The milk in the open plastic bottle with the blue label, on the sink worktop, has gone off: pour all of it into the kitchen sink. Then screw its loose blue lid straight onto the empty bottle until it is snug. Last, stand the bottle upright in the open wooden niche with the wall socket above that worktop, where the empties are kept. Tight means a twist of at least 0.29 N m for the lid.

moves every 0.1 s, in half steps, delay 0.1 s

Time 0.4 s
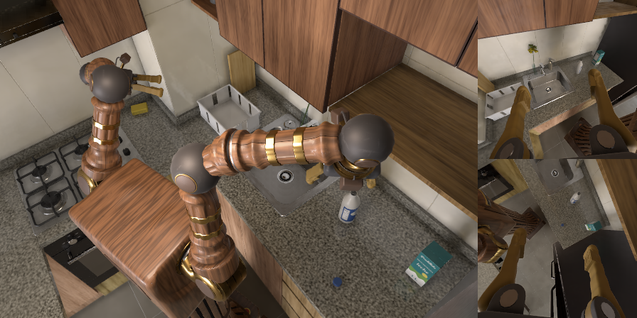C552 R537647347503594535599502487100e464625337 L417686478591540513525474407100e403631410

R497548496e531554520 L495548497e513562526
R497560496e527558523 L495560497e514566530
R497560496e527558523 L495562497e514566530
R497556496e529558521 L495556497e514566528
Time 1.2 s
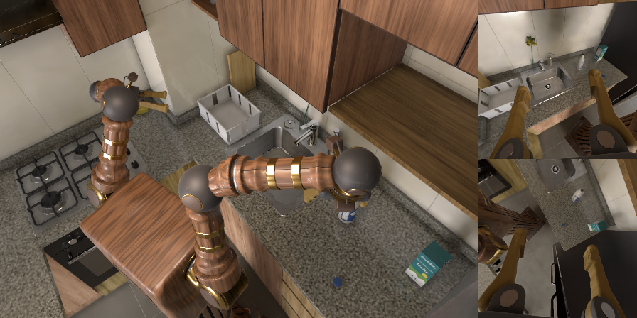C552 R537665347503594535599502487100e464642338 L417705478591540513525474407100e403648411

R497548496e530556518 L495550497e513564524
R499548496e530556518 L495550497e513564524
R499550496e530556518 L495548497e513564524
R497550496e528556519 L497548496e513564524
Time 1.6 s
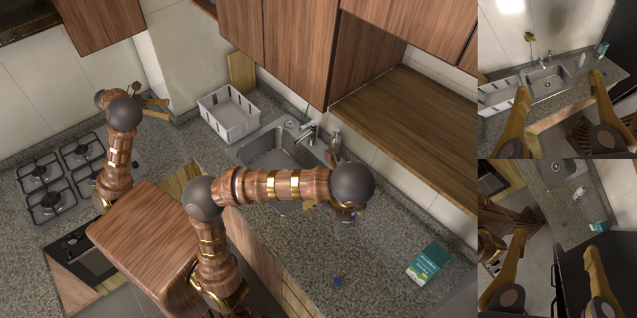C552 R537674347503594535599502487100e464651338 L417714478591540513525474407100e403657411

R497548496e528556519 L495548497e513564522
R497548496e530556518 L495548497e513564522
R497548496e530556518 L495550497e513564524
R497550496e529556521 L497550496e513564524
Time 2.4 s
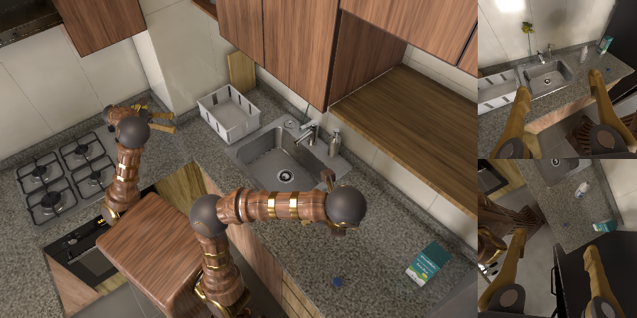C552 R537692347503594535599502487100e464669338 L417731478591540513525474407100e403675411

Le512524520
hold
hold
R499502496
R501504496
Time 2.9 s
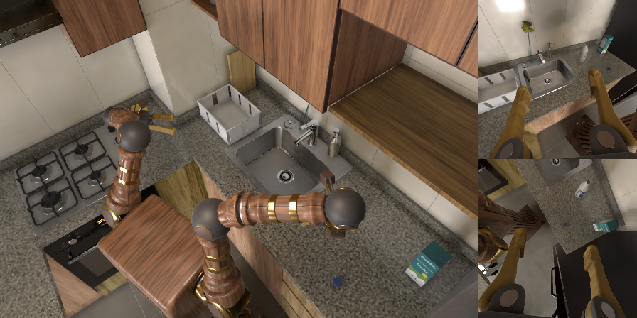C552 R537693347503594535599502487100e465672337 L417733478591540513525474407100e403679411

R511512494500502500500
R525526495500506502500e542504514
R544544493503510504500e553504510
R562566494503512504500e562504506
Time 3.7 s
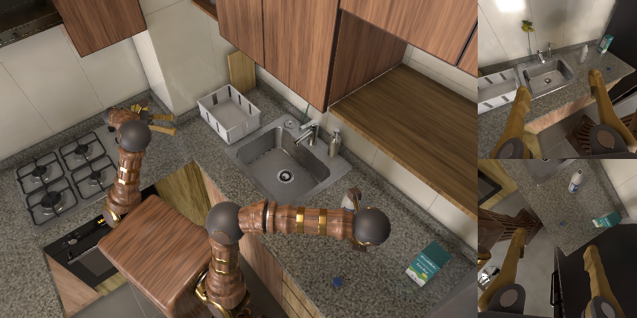C552 R553711346503593536597506475100e473672335 L417733478591540513525474407100e403679411

R587668499501524506500e604520491
R578682503501526504500e608526488
R565692507500526502500e611532486
R550698514502528502500e611540484
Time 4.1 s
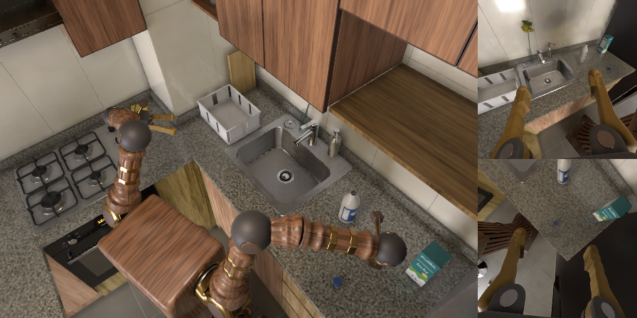C552 R569741347504593536592511462100e487674329 L417733478591540513525474407100e403678411

R533696520502526500500e611546482
R515690525504526497500e608552480
R500676533505526495500e604558479
R489660537509528492500e600562480
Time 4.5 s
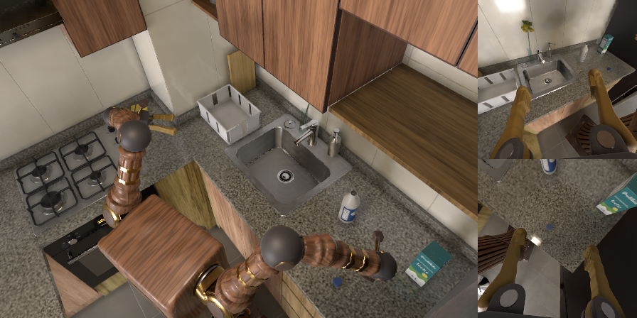C552 R575775351509593537585512448100e503679322 L417733478591540513525474407100e403679411

R482640540508528490500e594566481
R479618539510528488500
R477598535507526486500
R477578529507528486500
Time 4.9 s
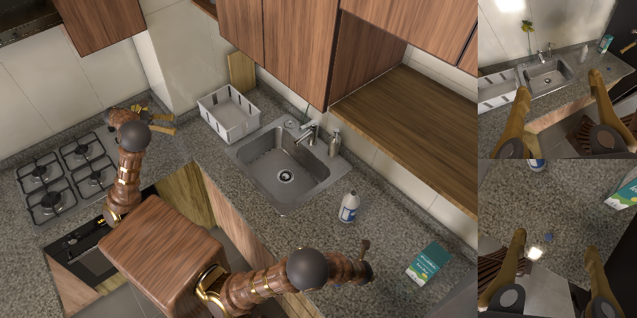C552 R572800359520590539576511436100e516688313 L417733478591540513525474407100e403679411

R476562521505528487500
R476548511502528487500
R476538501498524490500e547554503
R476530495496522491500e542550506
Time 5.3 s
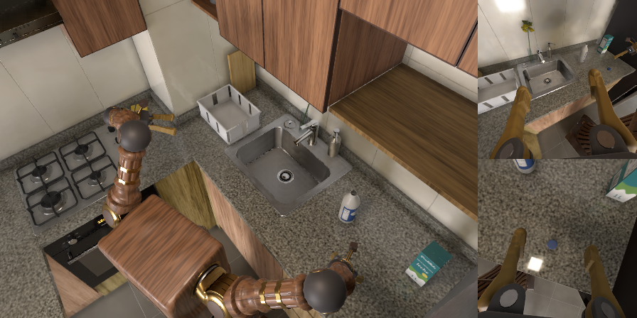C552 R568811363533587536565507424100e525698305 L417733478591540513525474407100e403679411

R478522490496520493500e536546507
R481516487494518493500e530536516
R483510487495514495500e525528522
R485508487495510497500e522522526
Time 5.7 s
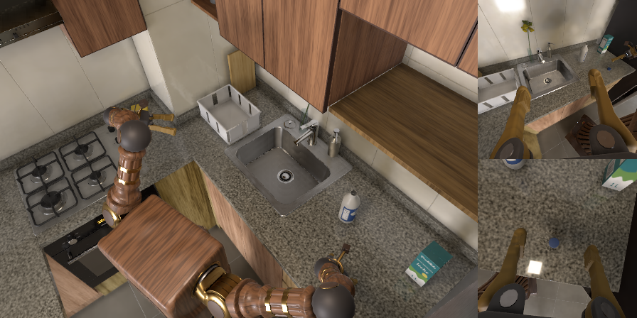C552 R565816363541586530556502417100e530706300 L417733478591540513525474407100e403679411

R489504488496508499500e518516529
Re515508532
hold
R498498492
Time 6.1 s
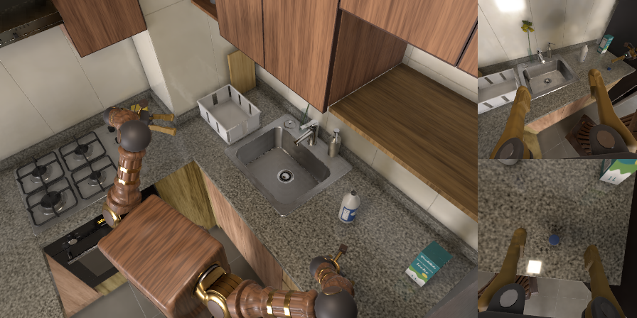C552 R563817362542587526552500415100e532709298 L417733478591540513525474407100e403679411

hold
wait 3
R498496490
R498496488
R498496488
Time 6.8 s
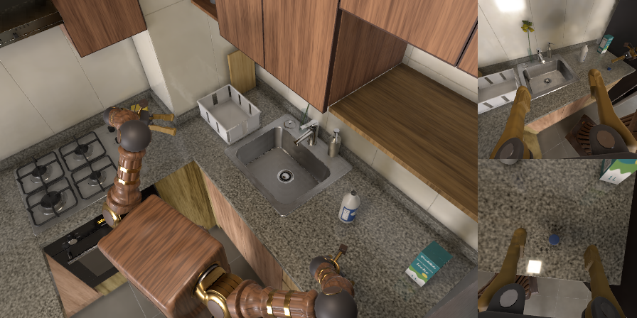C552 R563817362542587526552500415100e532709298 L417733478591540513525474407100e403679411

hold
hold
R501510494500500498493
R503528493500500498474
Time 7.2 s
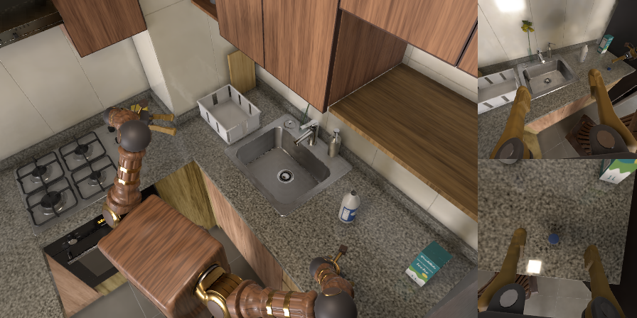C552 R563816362542587526552500415100e531708297 L417733478591540513525474407100e403679411

R507558494
R511580496500500500476
R512594498e553596540
R512596498502500500485e546596546
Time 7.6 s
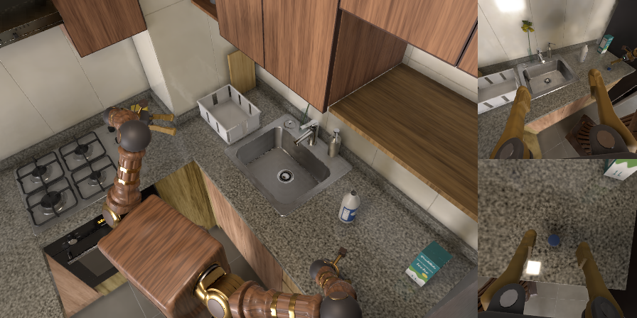C552 R564825362543587526553499415064e537718297 L417733478591540513525474407100e403679411

R507584496
R505570497502500500488
R502548498
R501532496
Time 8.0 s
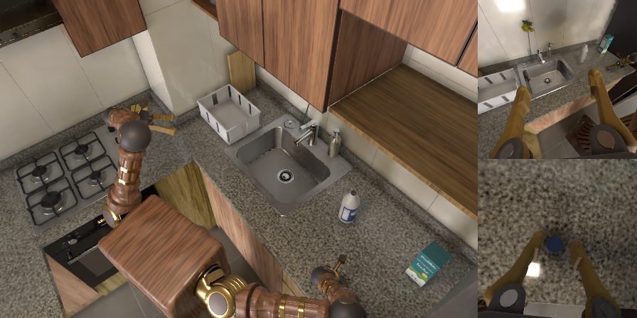C552 R566841363543587526553500415039e542732299 L417733478591540513525474407100e403679411

hold
R499504494
hold
R499496494500500498489
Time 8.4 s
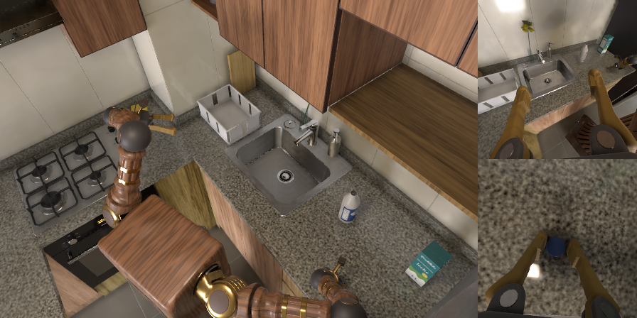C552 R566845363542587527553500415037e543737300 L417733478591540513525474407100e403679411

R501496494
hold
hold
hold
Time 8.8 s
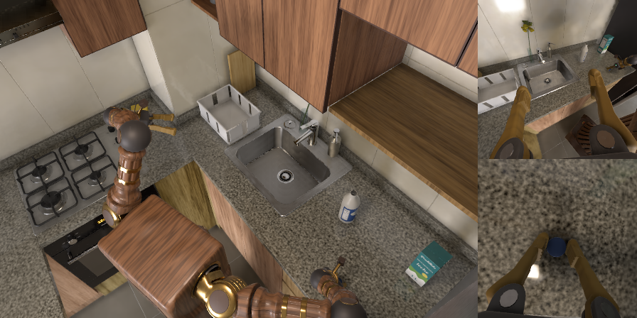C552 R566845363543586527553500415032e543737300 L417733478591540513525474407100e403679411

R499498494500500500492
hold
hold
R495490497 L512508498491498496500e503508526
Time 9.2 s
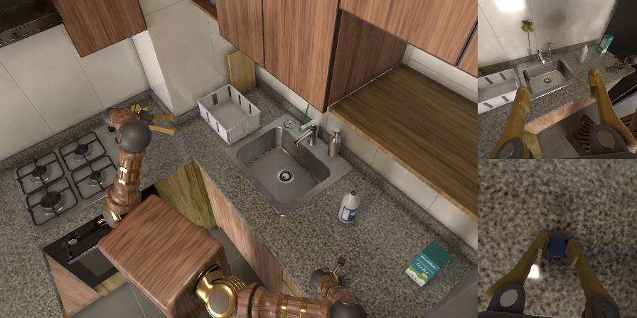C552 R566845363543586527553500415031e543737300 L417733478591540513525474407100e403679411

R490480502 L530522498480498490500e498506529
R478464513500498500500 L563544497458494482500e507516545
R462454526500494500500 L589562498440492477500
R442454544500486500500 L611576494425488472500
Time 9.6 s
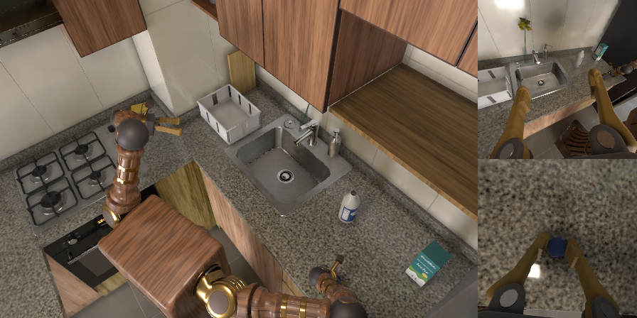C552 R564842365543586527553501415031e543735300 L424737478593535509525458413100e402678412

R424464560498478498500 L618584488416486468500
R411474573498472500500 L616586480407484466500
R400482580500468500500 L611588473403482467500
R397490584500466500500 L606584468401482467500
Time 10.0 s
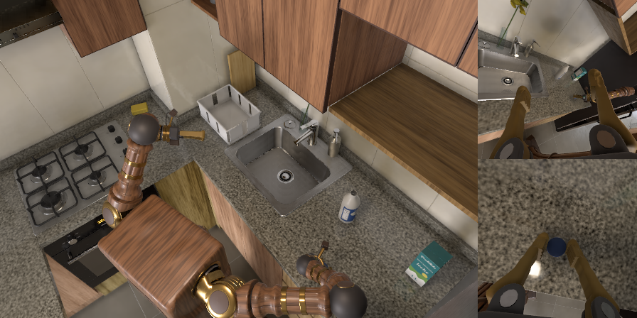C552 R551836377539586532564500423031e543730308 L445752476598520502518417448100e407684422

R395498585500464500500e496496631 L601582463401480467500
R397506584500464502500e487502639 L592578461400480469500
R397512584500466502500e482510634 L584576461398478470500
R398516582500468500500e477520629 L577572458398478472500
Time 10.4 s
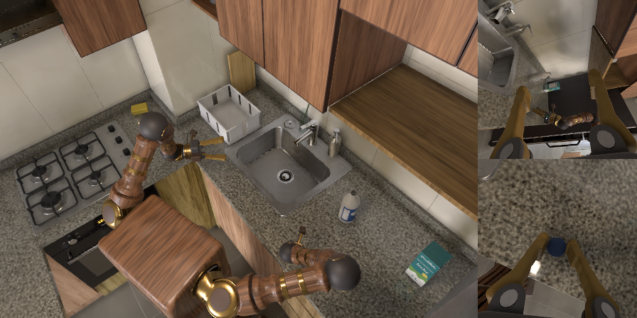C552 R533835393532586539578500438031e543729327 L463766470600503507503400506100e410692433

R403520577500470500500e473524620 L571570457398478472500
R419524563500476500500e472528604 L567568456398478472500
R438528547502482502500e476530580 L561566457398476472500
R461532528e483532557 L556566456399474474500
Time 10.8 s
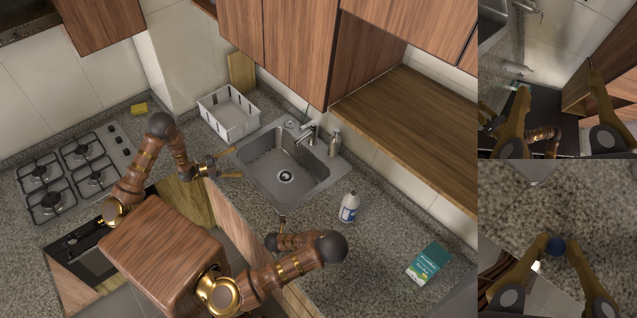C552 R518839406525586544588499452031e540733346 L476778463597494522482423561100e412704445

R477530515e488530541 L552564453399474476500
R489526504500498500500e491526528 L548560454401474475500
R492518502e492522522 L540556457407476476500
L530546465427480480500
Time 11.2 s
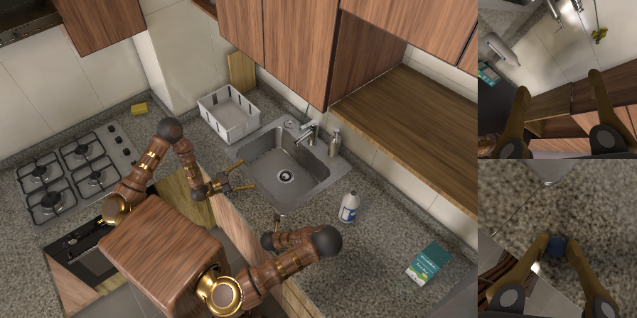C552 R514844410523586545589500455031e538738353 L486789456592498540461475589100e414719454

L521532473449486488500
L511516483472494493500
hold
hold
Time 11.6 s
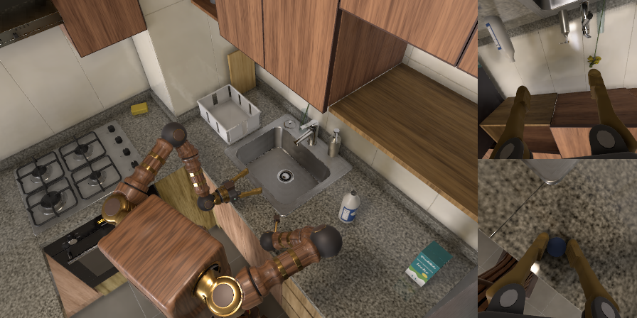C552 R514845410523586545589500455031e538739353 L490795452588505547453505588100e415729457

L497500496500500500500
hold
hold
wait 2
R497502496 L497498495
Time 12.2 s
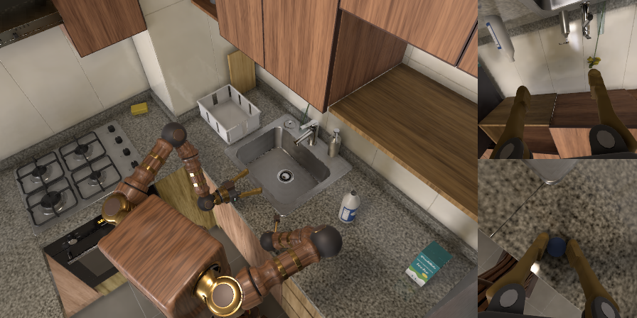C552 R514845410523586545589500455031e538739353 L489795452588505547453506588100e415729458

L496498493
hold
hold
R497500496
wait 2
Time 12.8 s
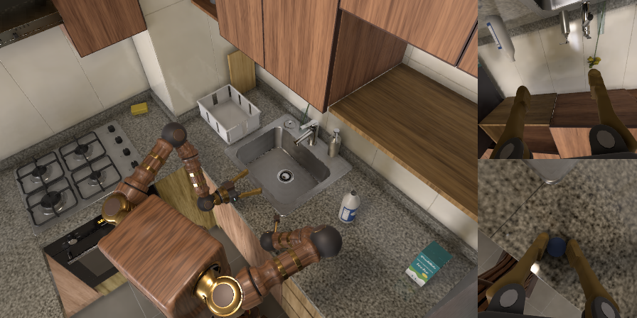C552 R514845410523586545589500455031e538739353 L489795452588505547453506588100e415729458

R497500496500500500522
hold
hold
hold
hold
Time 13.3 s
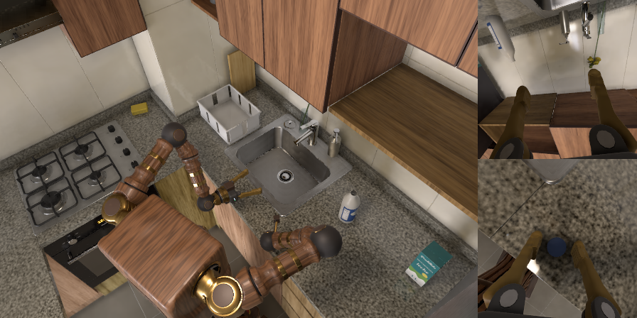C552 R514845410522586545589501455053e538739353 L489795452588505547453506588100e415729458

hold
L499500494496498499500
R497498496 L502506489489496498500
R497490496 L507514482474492493500
R497476496 L515526474455484489500
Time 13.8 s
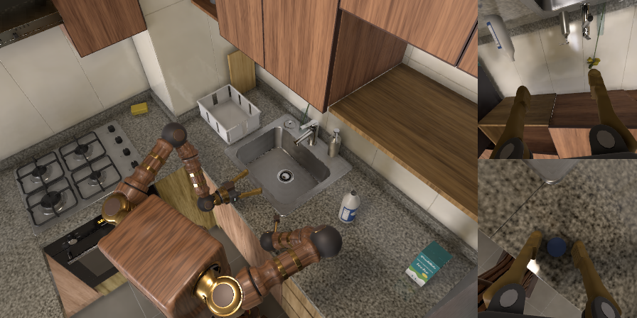C552 R513845410522586545589501455053e538739353 L489795452588506548452508587100e415729458

R504458497502500498509 L521538465436476484500
R512442498505500495500 L526548456419470482500
R533436500513502491516 L526550448410466479500
R560440502522502487500 L526550446406464478500
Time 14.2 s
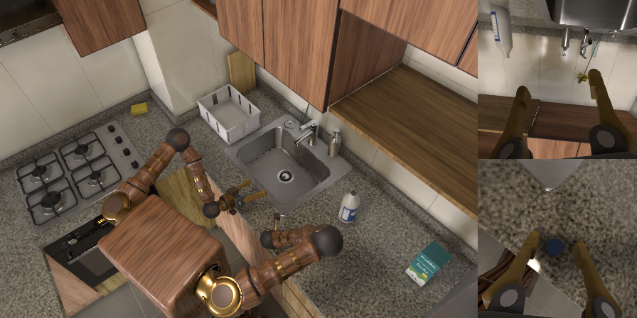C552 R514839410523585546589500455062e538734351 L493801447582516555444540572100e417739459

R589450504533504481507 L525548444406462478500
R618464509542504475500 L525548442406460480500e498590500
R634472507549506472508 L525544440407456482500
R642476508553506471500 L522542438407454484500
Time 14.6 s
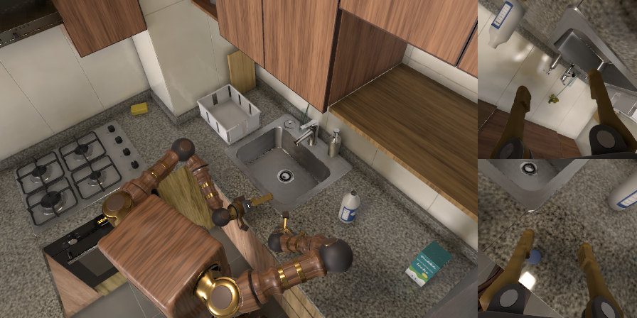C552 R528830412532574560588499453077e543734337 L498810438572539557440576524100e419754459

R644476505555506470507e518578427 L522536436407452484500
R646476505555506468500e511576445 L519534435407452486500
R638476507551506469508 L520528437410450488500
R624478506547504472500 L518524439410450490500
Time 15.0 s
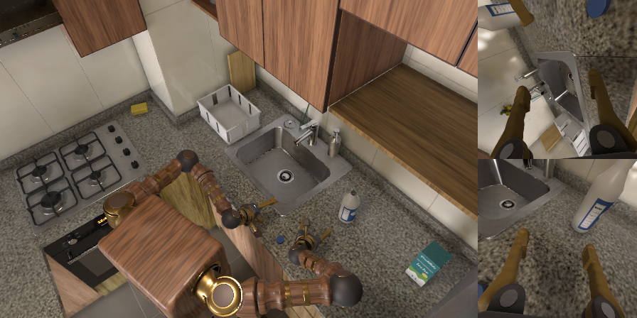C552 R553826414545545577587499450092e547746320 L502817427561563547450577461100e420768456

R600482502538504478500 L520520439411448494500
R569488500529502484500 L520514439409448496500e495570475
R541490500518502490500 L521514441414450497492
L518520447424454497500
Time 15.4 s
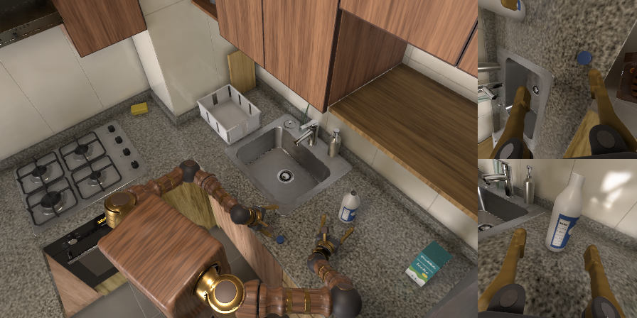C552 R573823414552518584585499448100e547755315 L506821417553581525473544414100e420779451

R504496499 L518530458438462498479
L516540468457474501500
L513544481476486501488
L508538490490494500500
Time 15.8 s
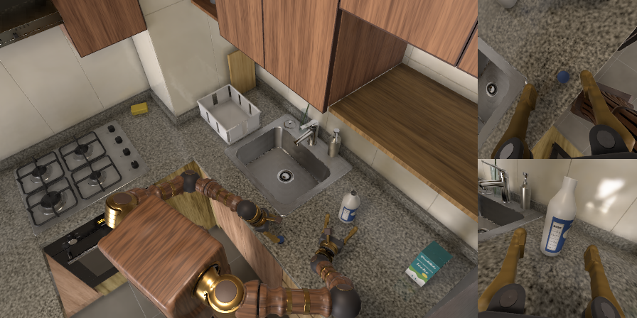C552 R575822415552514584585500447100e547757315 L510826409550587503497505400077e419789447

L503526495
hold
hold
hold
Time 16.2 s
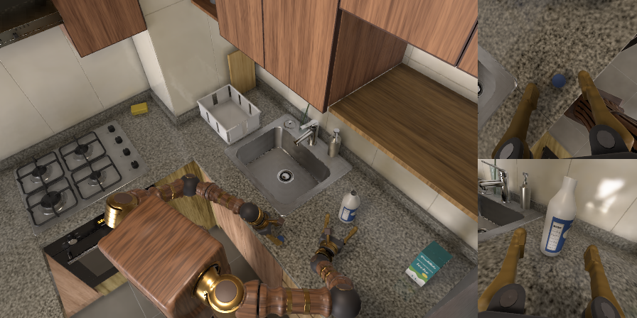C552 R575823415552514584585500447100e547757316 L511831408550587500500500400070e418792445

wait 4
R498496498
hold
hold
R497498496
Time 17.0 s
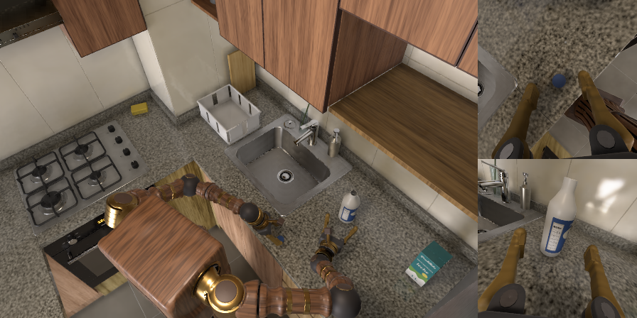C552 R575822415552514584585500447100e547757316 L511831408550587500499500400070e418792445

hold
R500500500 L498504498500500500495
R506502511 L500512500
R518504529500498500500 L504526499500500500489
R531508551 L510542500
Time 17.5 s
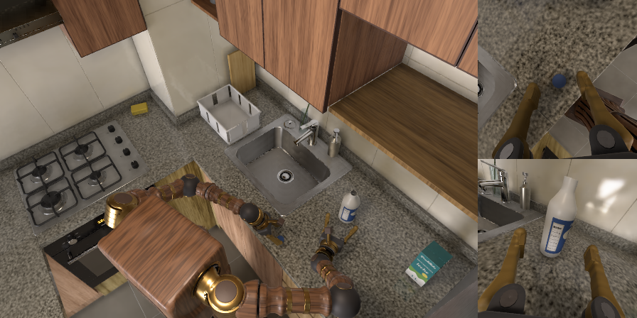C552 R576823416552514584585499447100e547757316 L511833409550587500499500400062e418792445

R542512567 L510554500500500500493
R546514574 L510556500e500522480
R543512573500500502492 L506546499500500498489
R537508564 L501536496
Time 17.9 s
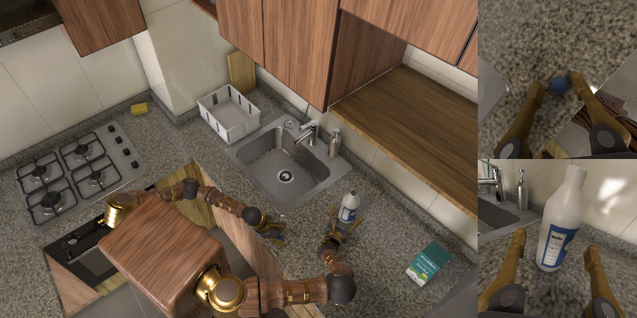C552 R584825428551514585585500448100e546760327 L514842409550587500499500400046e418795443

R528506549500500500485 L500522498500500500487
R517502531
R507502517500500500485 L496494499
L492476502
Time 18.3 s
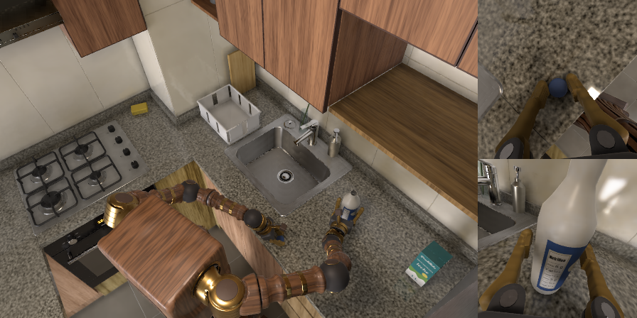C552 R589826437551513585586500448079e544763336 L514845409550586500500500400032e418798441

R500498500500500500488 L486450509500500500492
L480422514
L470402524e491462538
L459390537500498500500e479458547
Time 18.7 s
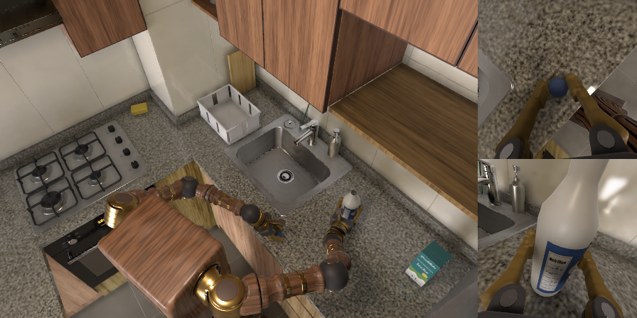C552 R589827438551513585586500448067e544764337 L512836411551586500500500400032e417795444

R495492497500500500490 L445384550e466454556
R495484497 L433378561502498500500e455448562
R495470497 L426376566502498500500
R497450496 L422374569502496498500
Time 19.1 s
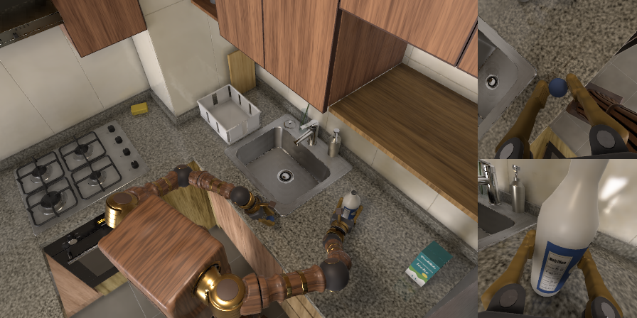C552 R589826438551514585586501448066e544763337 L503816421551586500501500400032e411787454

R497442495 L422374569
R497448495 L422374569500496498500e441440549
R495464497 L424376568e443442540
R495478497 L426380566500496500500e442444536
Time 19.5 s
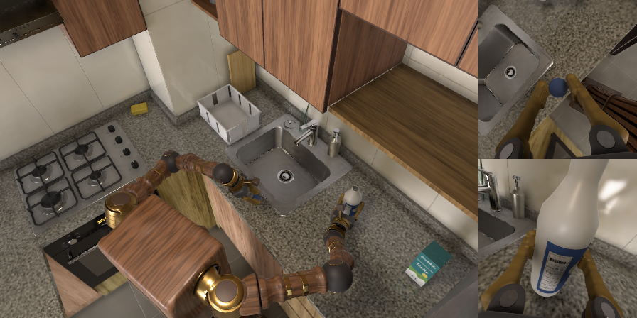C552 R590818437551514585586500448066e545758334 L490794433553585502503500400032e400776464

R495488497 L434392558e453448528
L450418543500498500500e463456520
L468446525e474466513
L484472511
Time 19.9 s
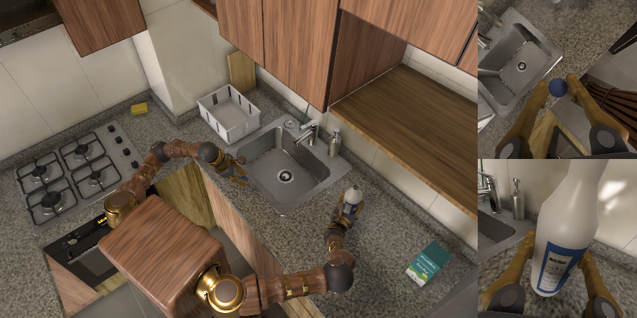C552 R589817438551514585586501448066e545757334 L479778443553585502505500400032e391767470

L492488502
hold
hold
hold
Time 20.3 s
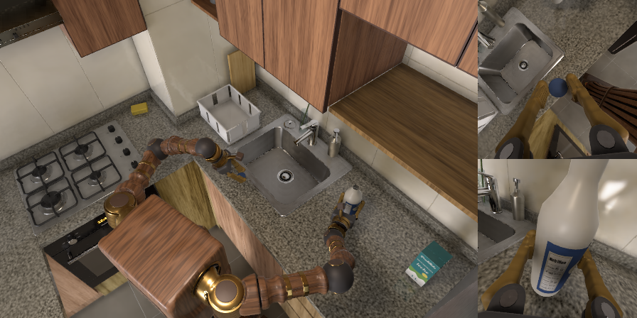C552 R589817438551514585586501448066e545757334 L478775444553585502505500400032e389763471

hold
hold
hold
hold
R489494504497500496500
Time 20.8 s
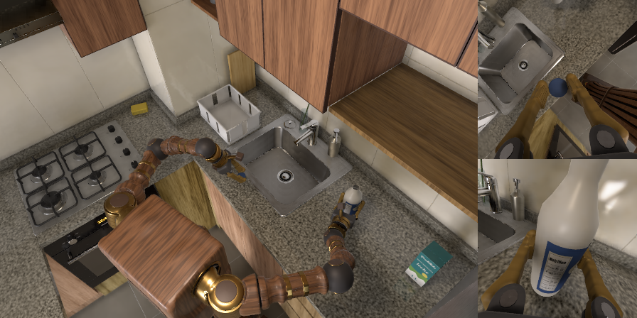C552 R590817438551514585586501448066e545757334 L478775444553585502505500400032e389763471

R480494514497500495500
R464494536494500491500 L497498495
R452496553491500487500
R435494572488500482500
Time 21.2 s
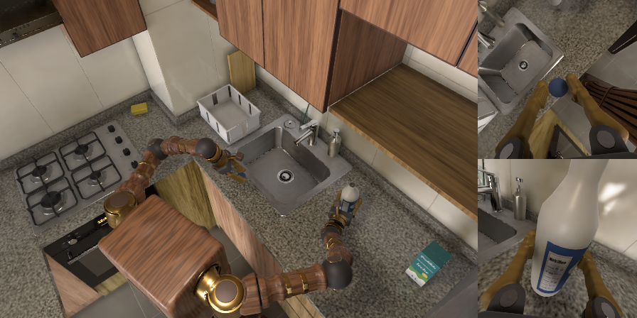C552 R586817442552514584585496448066e545756336 L478775444553585502505500400032e389763471

R427494582487500478500
R420494588487500476500
R420494588487500476500
R418496588487502476500
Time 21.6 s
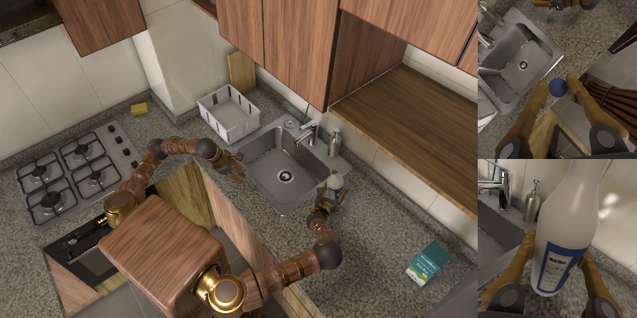C552 R575817457554513583584481449066e540756350 L478776444553585503505500400032e389763471

R420494588487502476500
R418494588485500477500
R419494586485500477500
R428494578485500475500
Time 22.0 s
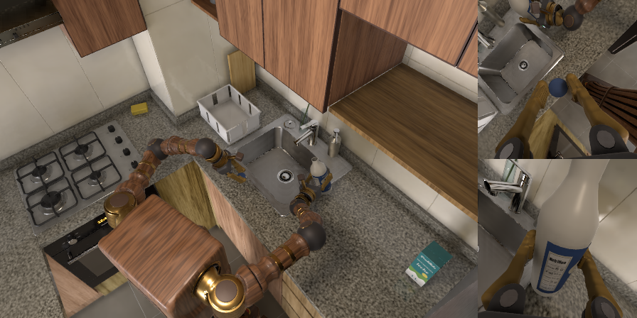C552 R561817473556512582580465451066e531758367 L478776444553585503505500400032e389763471

R436496566484500473500
R454498546482500471500
R469502527479500468500
R485504507478500464500
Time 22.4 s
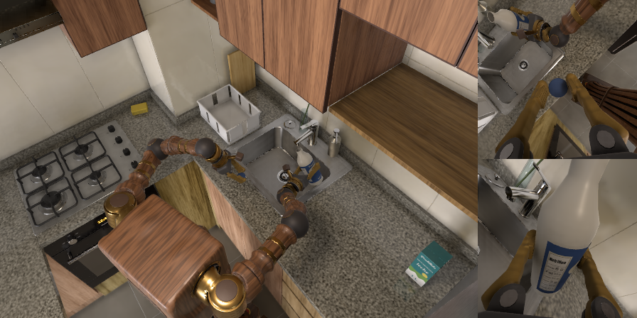C552 R552817485558511580572448455066e519760379 L478776444553585502505500400032e389763471

R491508498478500462500
R496508493476500462500
R496508493476500462500
R496506493476500464500
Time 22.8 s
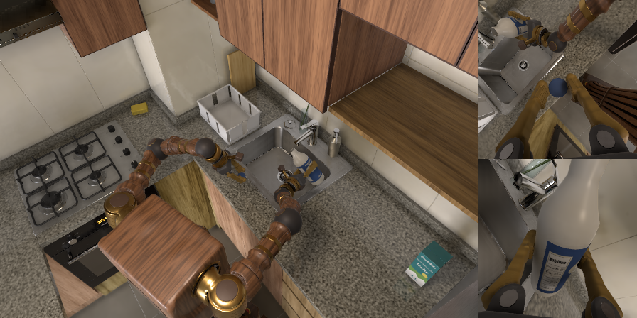C552 R551819486561509579558427464066e514763383 L478776444553585502505500400032e389763471

R496506491479500466500
R496504493481500469500
R496504491482500471500
R496504491482500471500
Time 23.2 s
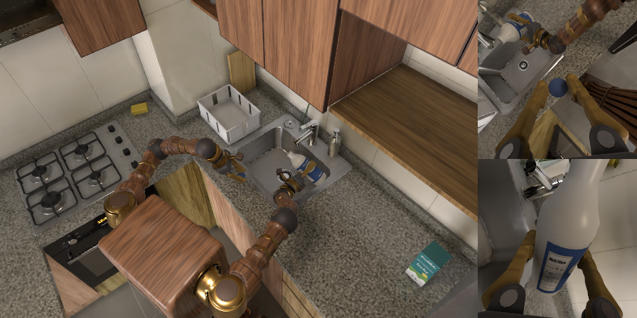C552 R551821486562506578541413474066e511764385 L478776444553585502505500400032e389763471

R496502491482500471500
R496502491482500471500
R496500491482500473500
R496500491482500473500
